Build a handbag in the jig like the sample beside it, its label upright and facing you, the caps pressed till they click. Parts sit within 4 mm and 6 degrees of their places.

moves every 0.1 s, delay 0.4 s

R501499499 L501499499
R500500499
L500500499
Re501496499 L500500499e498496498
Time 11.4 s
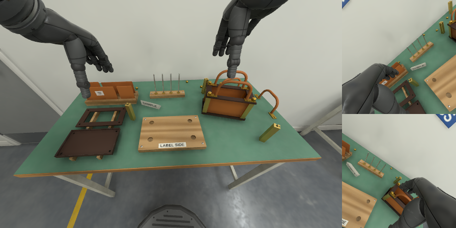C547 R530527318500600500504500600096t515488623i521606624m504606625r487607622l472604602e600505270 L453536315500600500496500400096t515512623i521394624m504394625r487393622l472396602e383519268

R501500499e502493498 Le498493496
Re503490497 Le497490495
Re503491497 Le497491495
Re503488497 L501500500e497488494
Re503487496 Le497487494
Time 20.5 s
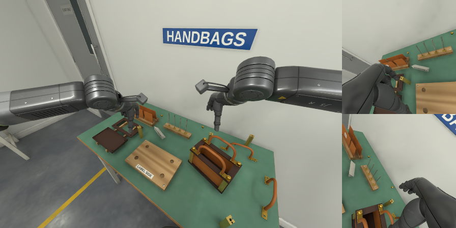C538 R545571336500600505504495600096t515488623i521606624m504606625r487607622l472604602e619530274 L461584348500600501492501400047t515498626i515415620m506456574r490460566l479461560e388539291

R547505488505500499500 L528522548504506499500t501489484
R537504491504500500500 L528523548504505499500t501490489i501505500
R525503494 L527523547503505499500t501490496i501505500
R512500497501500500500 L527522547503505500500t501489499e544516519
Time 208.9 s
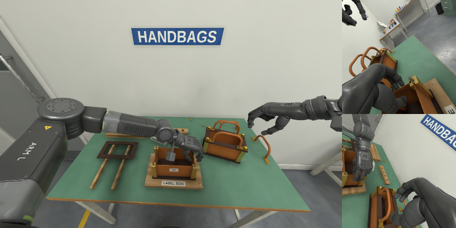C538 R581576327488598513434482573032t515523625i524570626m506569625r490540566l479539559e636548236 L525623324516599499401515495020t515471624i524436625m506436625r490461565l478461559e422552312

L499477499
hold
L499496499
hold
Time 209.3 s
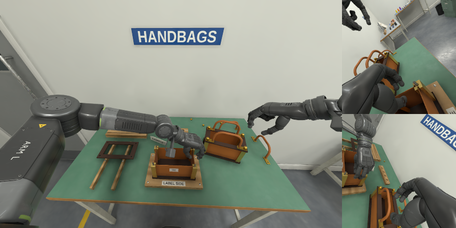C538 R581576327488598513434482573032t515523625i524570626m506569625r490540566l479539559e636548236 L525616324516599499401516495020t515471624i524436625m506436625r490460566l478461559e421549312

hold
Lt500502501i500496501m500499501
Lt500516503i501479501m500488502r500501505l501501502
Lt499539499i499461496m500466499r498491529l501502514
Lt500553487i498449486m499448489r495457547l497480540
Lt500546480i497458482m498454485r495425535l492438538
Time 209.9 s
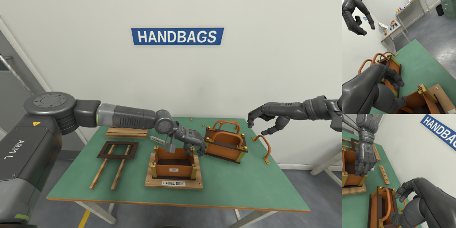C538 R581576327488598513434482573032t515523625i524570626m506569625r490540566l479539559e636548236 L525611324516599499401515495020t515471624i524435625m506436625r490460566l478461559e420547311

Li498475485m498469484r497428510l489417506
Lt500511491i499490493r502457493l493439483
Lr503478490l499476484
Lt501501498m500498499r502490494l501494494
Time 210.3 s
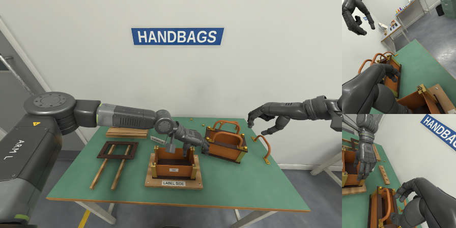C538 R581576327488598513434482573032t515523625i524570626m506569625r490540566l479539559e636548236 L525611324516599499401515495096t515509624i523395621m506401624r488448599l479461580e420547311

L499492500t500495504i500506504m500505505r501503504l503503504e500492499
Re500501501 L498480500t500489509i500511509m500511510r500511509l502507507
L490474502500497500500t500489509i500511509m500511509r500510508l502507507
L477482505499492501500t500494505i499501501m500501500r500503502l500502502
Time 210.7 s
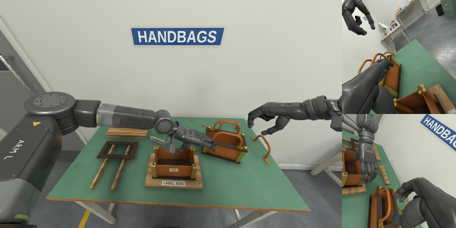C538 R581576327488598513434482573032t515523625i524570626m506569625r490540566l479539559e636548236 L525611324516599499401516495096t515536607i522370607m504370608r487372606l469378587e420547311

L463493509499486502500t500485507i499508503m500504500r500502501l500501501
L455505511499481502500t500503498i500502502m500502502e470477483
L451512512499479502500t500504497e471480482
L449515512498479502500t500503498i500498499m500499500e470485481
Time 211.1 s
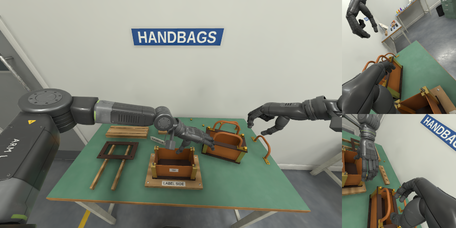C538 R581576327488598513433482573032t515523625i524570626m506569625r490540566l479539559e636548236 L525606324516599499401516494096t515527614i521380615m504379617r488380613l472384593e419543310

L448516513498479502500t501481507i500511504m500506502e469494481
L449515513498479502500t500500501i500501500m500501500e469500481
L448515513499479502500t500505498i500497499
L448516513499479502500
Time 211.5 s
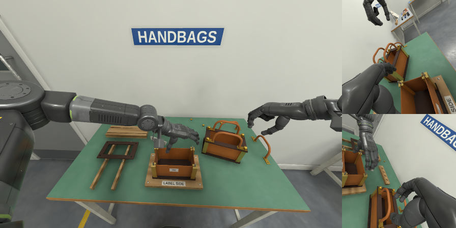C538 R581576327488598513433482573032t515523625i524570626m506569625r490540566l479539559e636548236 L509607328514599501405513473096t515524616i521383617m504382618r488382614l472385594e408536305

L448516513499479502500
L449516513498479502500
L449515514498479502500
L449515514499479503500e478511479
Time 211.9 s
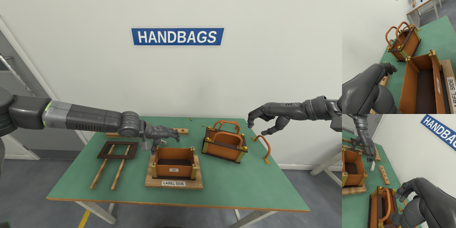C538 R581576327488598513434482573032t515523625i524570626m506569625r490540566l479539559e636548236 L490613334511599502416510447096t515520618i521385618m504383619r488382614l472385594e396536297

L449515514499479503500
L449515514499480503500
L449515514498479502500
L449516514499479502500
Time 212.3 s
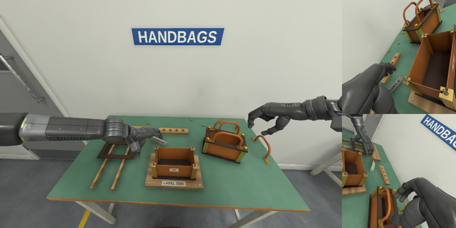C538 R581576327488598513434482573032t515523625i524570626m506569625r490540566l479539559e637548236 L468620339508600502436507424096t515524616i521383617m504383618r488382614l472385594e382544286

L449516513499479502500
L449516514499479502500
L452514513498481502500
L457513512499483502500
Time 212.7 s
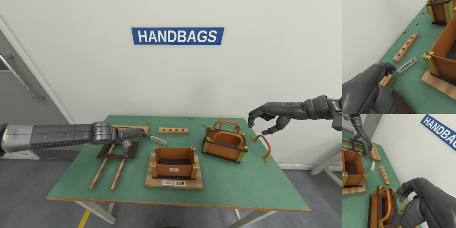C538 R581575327488598513434482573032t515523625i524570626m506569625r490540566l479539559e636548236 L451625344504600502456504410096t515524616i521383617m504383618r488382614l472385594e377547281

L467509509499486502500
L477507506500490501500
L487503504500494501500
L494501501
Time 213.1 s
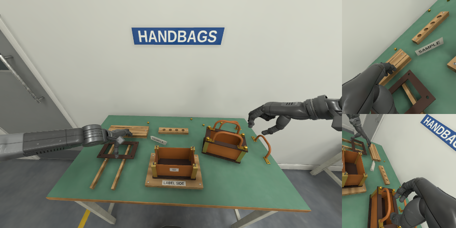C538 R581575327488598513434482573032t515523625i524570626m506569625r490540566l479539559e637548236 L430631350502600500484501401096t515524616i521383617m504383618r488382614l472385594e373552274

hold
hold
hold
hold
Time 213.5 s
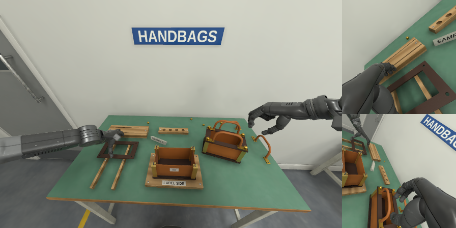C538 R581575327488598513433482573032t515523625i524570626m506569625r490540566l479539559e637548236 L422634352500600500497500400096t515524616i521383617m504383618r488382614l472385594e373553273

L500500500
hold
L501500501
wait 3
L499507499
L499514499
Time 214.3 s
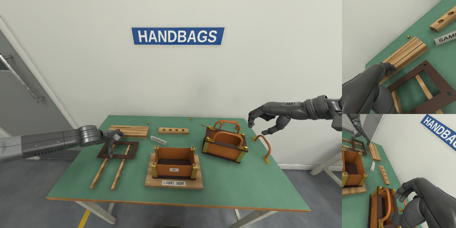C538 R581575327488598513433482573032t515523625i524570626m506569625r490540566l479539559e637548236 L421634352500600500497500400096t515524616i521383617m504383618r488382614l472385594e373553274

L499520499
L500520500
L500520500
L499517500
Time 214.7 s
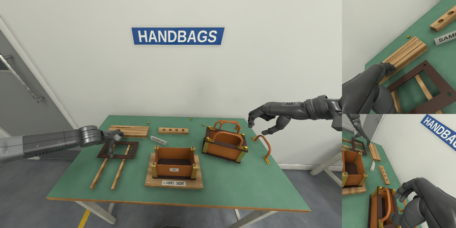C538 R581575327488598513433482573032t515523625i524570626m506569625r490540566l479539559e637548236 L421636352500600500497500400096t515524616i521383617m504383618r488382614l472385594e373553274

L499510500
L499503500500501500500
L500500499
Lt500499501i500503502m500502502r500502502l500501501
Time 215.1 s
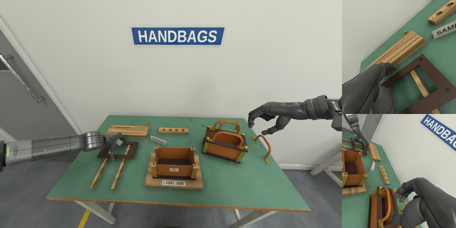C538 R581575327488598513433482573032t515523625i524570626m506569625r490540566l479539559e637548236 L421644352500600500497500400096t515524616i521383617m504383618r488382614l472385594e374557276

Lt500495503i500506504m500504503r500504503l500503503
Lm500504503r500504503l500503503
Li500506504m500505503r500505503l500505504
Lt500503499i500502501m500505503r500505503l500505503
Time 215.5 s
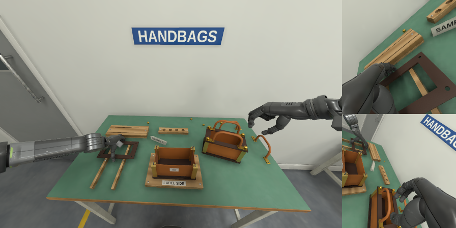C538 R581575327488598513434482573032t515523625i524570626m506569625r490540566l479539559e637548236 L421646352500600500496500400096t515524616i521383617m504383618r488382614l472385594e374558276

Lt500503498i500502500m500505503r500505503l500504503
Li500502500m500505502r500505503l500505503
Li500500499m500505501r500505502l500504503
Lm500505501r500506501l500504503
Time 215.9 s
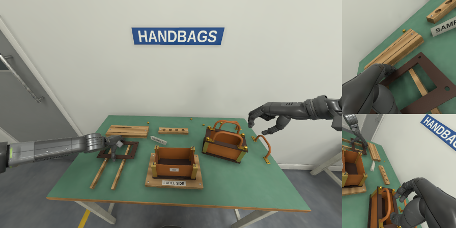C538 R581575327488598513434482573032t515523625i524570626m506569625r490540566l479539559e637548236 L421645352500600500496500400096t515520619i521386621m504388622r488387618l472390598e374558276

Lm500499500r500503500
Lt500495502i500508503m500499500r499500500l501503502
Lt499490504i500511504m500501500r500501500
Lt499486505i500512504m500503500r500503501
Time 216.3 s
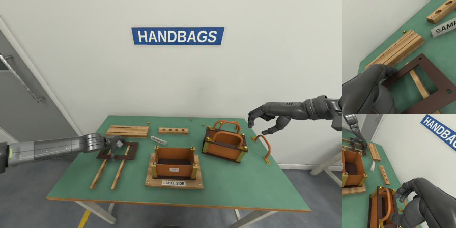C538 R581575327488598513433482573032t515523625i524570626m506569625r490540566l479539559e637548236 L421645352500600501496501400096t515524617i521389622m504395625r488394622l472396602e374558276

hold
L499502500
Lt499489503m500504501
hold
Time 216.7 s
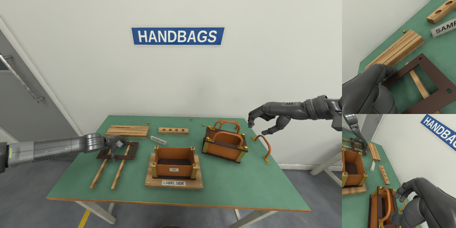C538 R581575327488598513434482573032t515523625i524570626m506569625r490540566l479539559e637548236 L421645352500600501496501400096t515522618i521390622m504394625r488394621l472400604e374558276

hold
L499490500
L499477500
L500459501e494482490
L501448500t497490503r501504501e494478489
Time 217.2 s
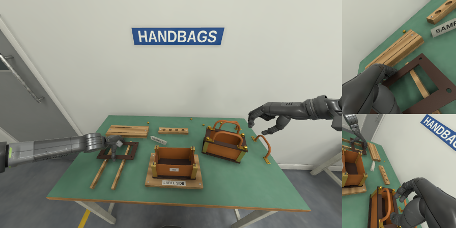C538 R581575327488598513434482573032t515523625i524570626m506569625r490540566l479539559e637548236 L421645352500600500496500400096t516521619i521390622m504394625r487394621l473400605e374558276

L503441499
L507442497
L520449493
L533459488
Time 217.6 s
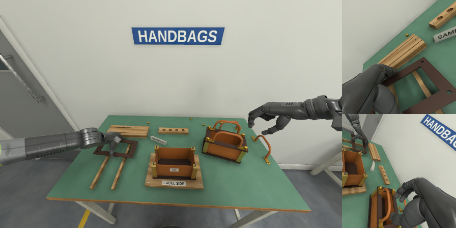C538 R581575327488598513433482573032t515523625i524570626m506569625r490540566l479539559e637548236 L421633352500600500496500400096t516521619i521391623m504394625r488393621l473400605e372553273

L546474484t497491502r500505501
L552484483e518487526
L556492482e523486532
L556492482e527486534
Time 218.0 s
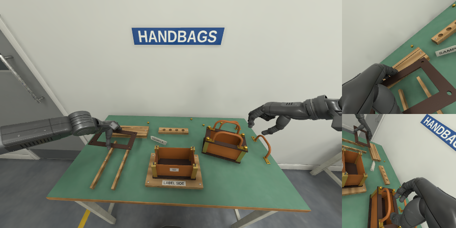C538 R581575327488598513433482573032t515523625i524570626m506569625r490540566l479539559e637548236 L428613350500600500496500400096t515521619i521391623m504394625r488393621l473400605e372547271

L556493481e530489535
L555493481e533489535
L556493481e538490536
L555492481e543490535
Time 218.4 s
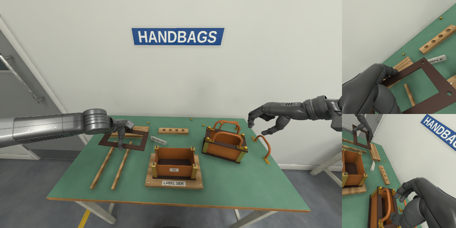C537 R581576327488598513433482573032t515523625i524570626m506569625r490540566l479539559e637548236 L448609343500600500496500400096t515521618i521392623m504394625r488394621l473400605e379542282

L555493481e546489533
L555492481e551490531
L555493481t499491502i499509503r501506502e554490528
L555494481e556493525
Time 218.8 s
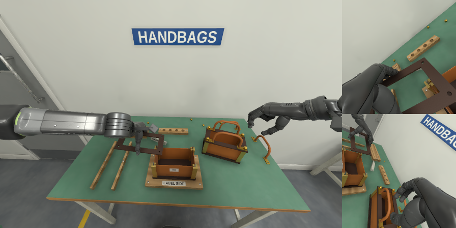C538 R581576327488598513433482573032t515523625i524570626m506569625r490540566l479539559e636548236 L470606336500600500496500400096t515521618i521392623m504394625r488394621l473400605e393538295

L550503483e554499521
L543512485e550506517
L526521490r500504501
L510522495
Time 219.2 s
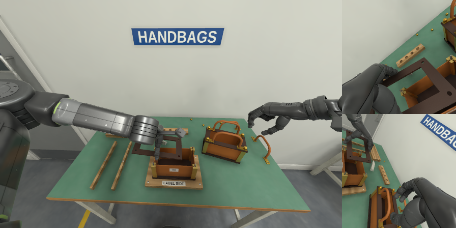C538 R581576327488598513434482573032t515523625i524570626m506569625r490540566l479539559e636548236 L491604329500600500496500400096t515521618i521392623m504394625r488394622l473400605e413535306

L499514499500500499500
L497506500
L498501500
hold
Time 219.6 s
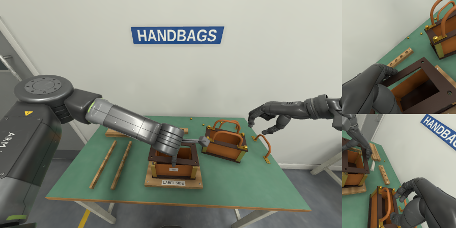C538 R581575327488598513434482573032t515523625i524570626m506569625r490540566l479539559e636548236 L502609325500600500496500400096t515521618i521392623m504394625r488394622l473400605e426537311

hold
L499499500501500499500t497492502m501504500
L499499501502500497500
L499500502503501496500
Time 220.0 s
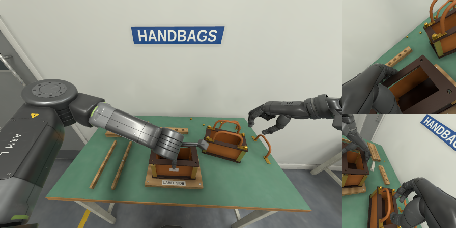C538 R581575327488598513433482573032t515523625i524570626m506569625r490540566l479539559e636548236 L503611325501600500496500400096t515521618i520391623m504394625r488394622l473400605e426539311

L499500502502501496500
hold
L499499500501500499500
hold
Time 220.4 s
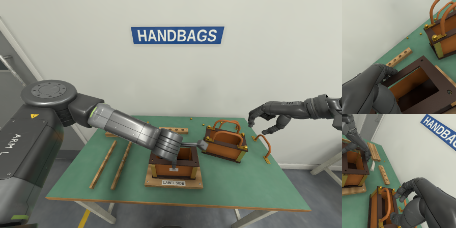C538 R581575327488598513434482573032t515523625i524570626m506569625r490540566l479539559e636548236 L503611326504600502496503400096t515522618i521392623m504394625r488394622l473400605e425539311

hold
Lt498492503i499508503r501505501
hold
hold
